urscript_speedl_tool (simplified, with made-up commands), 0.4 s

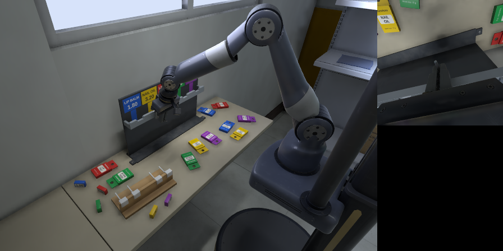R -101 559 803, -22 95 23, -68 2 -74, 4. Base. Camera 737, 1 59 80, 100 -2 0

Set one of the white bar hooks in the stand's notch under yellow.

speedl(in_tool([0.000, 0.000, 0.005, 0.00, 0.00, 0.00]), a=5)
rq_move(191)
set_base([0.000, 0.000, 0.000])
